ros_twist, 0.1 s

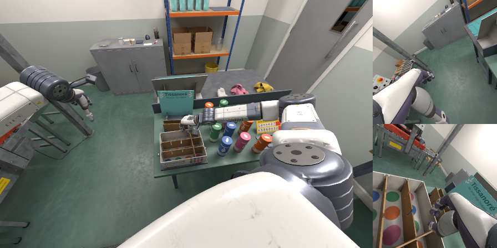R 519 -290 117, 11 5 -99, 89 44 12, 16, tips 15 31 124, 24 62 126, 7 63 125, -10 41 65, -22 39 60. L 692 107 350, 0 0 -100, -100 0 0, 96, tips 15 12 123, 21 -106 124, 4 -106 125, -13 -107 122, -28 -104 102. Base. Camera 115 -41 735, 55 -35 -76, -53 -85 0

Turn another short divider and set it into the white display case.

right_twist: {linear: {x: 0.091, y: -0.006, z: 0.010}, angular: {x: -0.02, y: -0.02, z: -0.72}}
right_gripper: {position: 0.016}
right_thumb: {thumb_x: 0.000, thumb_y: 0.000, thumb_z: 0.000}
right_index: {index_x: 0.000, index_y: 0.000, index_z: 0.000}
right_middle: {middle_x: 0.000, middle_y: 0.000, middle_z: 0.000}
right_ring: {ring_x: 0.000, ring_y: 0.000, ring_z: 0.000}
right_little: {little_x: 0.000, little_y: 0.000, little_z: 0.000}
left_twist: {linear: {x: 0.000, y: 0.000, z: 0.000}, angular: {x: 0.00, y: 0.00, z: 0.00}}
left_gripper: {position: 0.096}
left_thumb: {thumb_x: 0.000, thumb_y: 0.000, thumb_z: 0.000}
left_index: {index_x: 0.000, index_y: 0.000, index_z: 0.000}
left_middle: {middle_x: 0.000, middle_y: 0.000, middle_z: 0.000}
left_ring: {ring_x: 0.000, ring_y: 0.000, ring_z: 0.000}
left_little: {little_x: 0.000, little_y: 0.000, little_z: 0.000}
cmd_vel: {linear: {x: 0.000, y: 0.000}, angular: {z: 0.00}}
